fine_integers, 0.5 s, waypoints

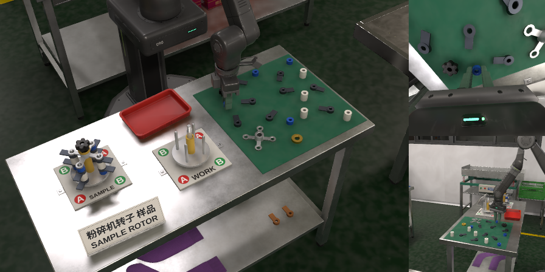R 516 -29 738, 0 0 -100, 94 -35 0, 20. Base. Camera 1450 -664 1802, -59 35 -73, 54 84 -3
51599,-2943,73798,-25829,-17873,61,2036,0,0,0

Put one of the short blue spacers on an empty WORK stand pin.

55996,-14514,84236,-27756,-14622,129,1444,-1,0,0
